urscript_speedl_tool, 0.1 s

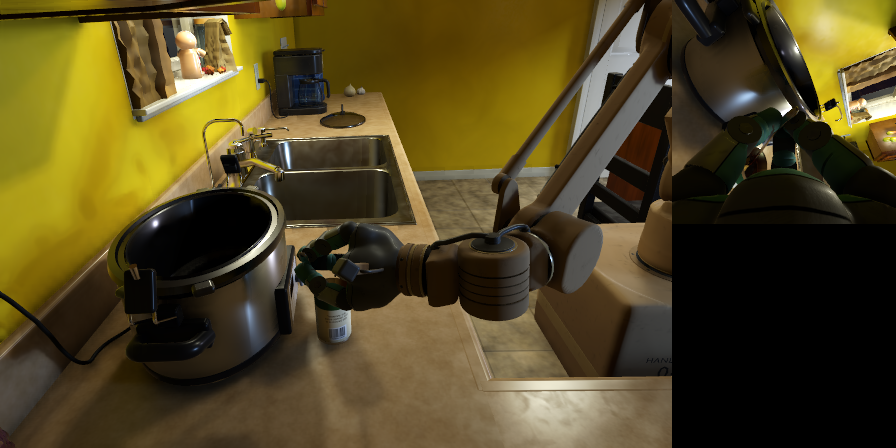R -43 279 473, -90 12 41, 29 -53 80, 0, tips 0 -13 120, 8 5 119, -8 5 119. Camera 446, -2 43 90, 100 5 0

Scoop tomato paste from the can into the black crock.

speedl(in_tool([0.043, -0.036, -0.003, -0.05, -0.03, -0.47]), a=5)
rq_move(255)
set_thumb([0.000, 0.000, 0.000])
set_index([0.000, 0.000, 0.000])
set_middle([0.000, 0.000, 0.000])
